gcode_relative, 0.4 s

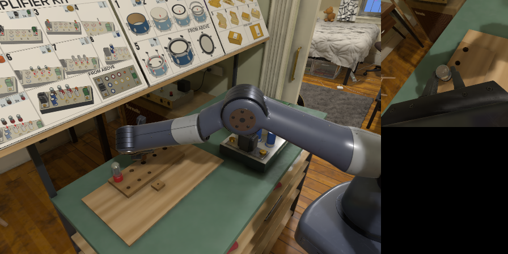R 684 372 86, 61 -35 -71, -49 -87 1, 32. Base. Camera -27 611 647, 71 -46 -54, -56 -83 -2

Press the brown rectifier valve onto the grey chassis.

G91 G1 X-4.3 Y-15.5 Z10.7 A0.0 B-0.3 C-1.0 S18.6
